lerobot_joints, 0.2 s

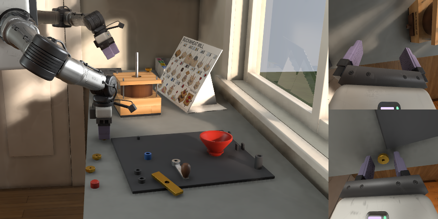R joints 62 86 -96 132 64 -67 63, 294 -395 25, 0 0 -100, -21 -98 0, 50. L joints 81 53 -83 131 62 -75 53, 467 165 200, 45 -23 -87, -45 -89 0, 94. Torso joints 351. Base. Camera -19 -1810 563, 34 89 -30, 94 -35 2
{"right_j1.pos": 61.8, "right_j2.pos": 86.1, "right_j3.pos": -95.9, "right_j4.pos": 131.8, "right_j5.pos": 64.5, "right_j6.pos": -66.7, "right_j7.pos": 63.2, "right_grip.pos": 53, "left_j1.pos": 80.8, "left_j2.pos": 52.9, "left_j3.pos": -83.0, "left_j4.pos": 130.8, "left_j5.pos": 61.9, "left_j6.pos": -74.6, "left_j7.pos": 53.4, "left_grip.pos": 100, "t1.pos": 351.1, "forward.pos": 0.0, "left.pos": 0.0, "turn_left.pos": 0.0}

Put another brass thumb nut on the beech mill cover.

{"right_j1.pos": 60.9, "right_j2.pos": 85.4, "right_j3.pos": -96.4, "right_j4.pos": 130.9, "right_j5.pos": 63.4, "right_j6.pos": -65.6, "right_j7.pos": 63.5, "right_grip.pos": 53, "left_j1.pos": 80.8, "left_j2.pos": 52.9, "left_j3.pos": -83.0, "left_j4.pos": 130.8, "left_j5.pos": 61.9, "left_j6.pos": -74.6, "left_j7.pos": 53.4, "left_grip.pos": 100, "t1.pos": 351.2, "forward.pos": 0.1, "left.pos": 0.0, "turn_left.pos": 0.0}
